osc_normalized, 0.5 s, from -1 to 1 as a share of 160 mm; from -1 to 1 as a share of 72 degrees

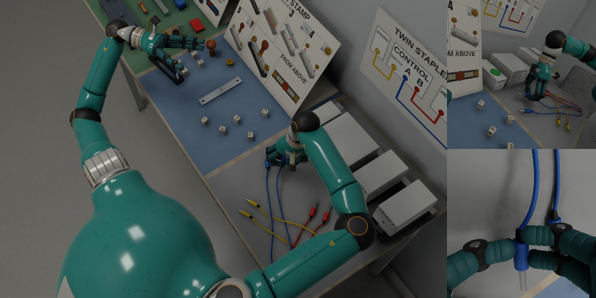R 501 18 35, -14 15 -98, -70 68 21, 6, tips 0 -14 129, 12 8 130, -12 12 130. L 463 375 252, 45 -89 -7, -81 -44 39, 126, tips 0 75 145, 12 -74 147, -12 -74 147. Base. Camera 16 -400 1310, 26 40 -88, 76 -65 -7

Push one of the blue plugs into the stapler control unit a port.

[0.023, -0.182, 0.073, 0.139, 0.063, -0.431, 1.00, 0.000, 0.062, -0.043, 0.000, -0.051, -0.033, 0.000, -0.050, -0.033, 0.000, 0.000, 0.000, 0.000, 0.000, 0.000, -1.00, 0.000, 0.000, 0.000, 0.000, 0.000, 0.000, 0.000, 0.000, 0.000, 0.000, 0.000, 0.000]
